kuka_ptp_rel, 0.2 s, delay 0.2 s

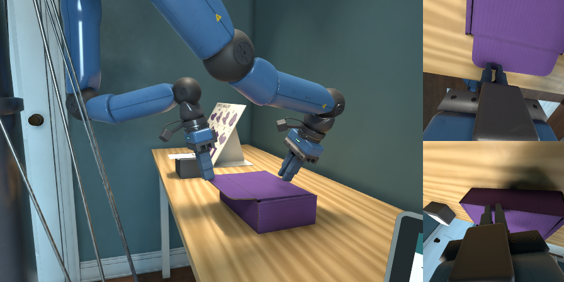R joints -11 38 42 24 -91 7, 567 -26 89, -26 37 -89, -2 -93 -38, 11. L joints -38 -11 114 -3 -89 37, 352 22 99, 22 -9 -97, -1 -100 9, 12. Torso joints 762. Base. Camera 97 -676 309, 35 92 -16, 93 -36 0

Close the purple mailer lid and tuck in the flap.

R: GRIP(12.0)
L: PTP_REL {A1 0.84, A2 0.48, A3 -3.65, A4 1.05, A5 2.50, A6 -0.61}
L: GRIP(12.0)
SET_base({forward 0.3, left 0.1, turn_left 0.01})
